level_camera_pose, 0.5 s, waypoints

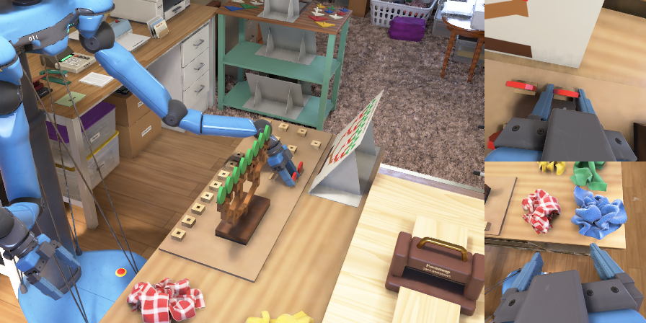R -427 1037 900, 62 78 -9, -14 0 -99, 94. L 220 1173 1519, 55 80 -24, -39 0 -92, 45. Base. Camera 1204, 2 59 81, 100 -3 0
R393759475562578491486500401094 L555793630555580476461500408045 B500500500

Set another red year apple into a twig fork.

L555789630555580477461500408035
